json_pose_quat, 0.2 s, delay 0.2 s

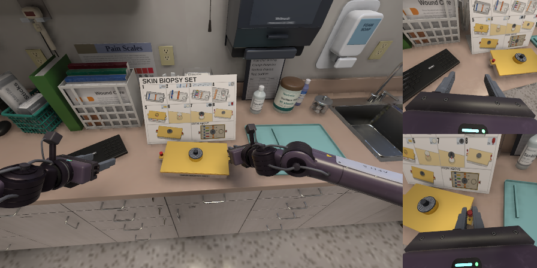R 550 -151 102, 74 21 -64, 28 -96 0, 12. L 467 296 179, 73 -22 -64, -28 -96 0, 69. Base. Head -3 46. Camera 135 -3 624, 69 -4 -72, -5 -100 0
{"right": {"position": [0.550, -0.151, 0.102], "rotation": [0.059, -0.897, -0.128, -0.418], "gripper": 0.012}, "left": {"position": [0.467, 0.296, 0.179], "rotation": [0.061, 0.897, -0.130, 0.418], "gripper": 0.069}, "base": [0.000, 0.000, 0.000], "head": [-0.054, 0.801]}

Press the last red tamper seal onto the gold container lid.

{"right": {"position": [0.550, -0.145, 0.092], "rotation": [0.060, -0.897, -0.127, -0.418], "gripper": 0.000}, "left": {"rotation": [0.060, 0.897, -0.131, 0.418]}, "head": [-0.055, 0.801]}
